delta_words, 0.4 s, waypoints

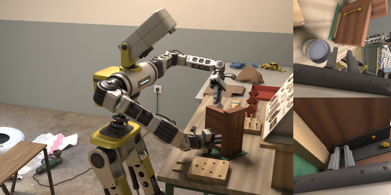R 375 778 1593, 94 5 35, 11 -98 -15, 12. L 378 660 1847, -17 64 -75, -57 -68 -45, 24. Base. Camera 1667, 0 33 94, 100 0 0

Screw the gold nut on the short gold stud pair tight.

R right 1 up 2 near 2 tipaway 33 tipleft 24 close 4
